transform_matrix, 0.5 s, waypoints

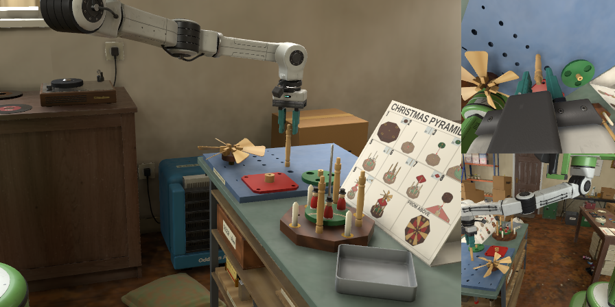R 836 405 139, 0 1 -100, 96 -28 0, 30. Base. Camera 752 -1243 571, -5 95 -30, 100 6 1
matrix: 0.284 0.959 0.000 0.836 0.959 -0.284 0.009 0.405 0.009 -0.003 -1.000 0.139; gripper: 0.030
base: 0.000 0.000 0.000

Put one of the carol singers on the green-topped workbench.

matrix: 0.162 0.987 0.001 0.844 0.987 -0.162 0.004 0.347 0.004 0.000 -1.000 0.212; gripper: 0.026
